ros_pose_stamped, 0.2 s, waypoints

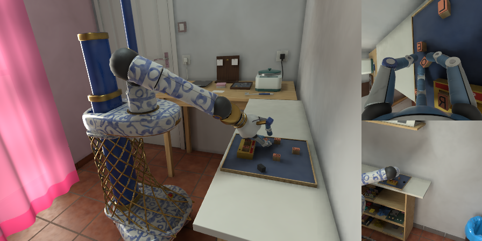R 631 -32 36, 55 56 -62, -44 -44 -78, 21, tips 0 -18 145, 18 9 146, -17 8 146. Base. Camera 667 -813 418, -42 83 -37, 91 42 -8
pose: {position: {x: 0.6312, y: -0.0315, z: 0.0361}, orientation: {x: -0.832, y: 0.345, z: -0.166, w: 0.403}}
gripper: {position: 0.0214}
thumb: {thumb_x: 0.0000, thumb_y: -0.0175, thumb_z: 0.1454}
index: {index_x: 0.0181, index_y: 0.0085, index_z: 0.1459}
middle: {middle_x: -0.0166, middle_y: 0.0082, middle_z: 0.1461}
base: {forward: 0.0000, left: 0.0000, turn_left: 0.000}

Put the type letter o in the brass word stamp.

pose: {position: {x: 0.6312, y: -0.0316, z: 0.0378}, orientation: {x: -0.832, y: 0.345, z: -0.166, w: 0.403}}
gripper: {position: 0.0060}
thumb: {thumb_x: 0.0000, thumb_y: -0.0175, thumb_z: 0.1456}
index: {index_x: 0.0138, index_y: 0.0075, index_z: 0.1444}
middle: {middle_x: -0.0130, middle_y: 0.0071, middle_z: 0.1442}
base: {forward: 0.0000, left: 0.0001, turn_left: 0.000}
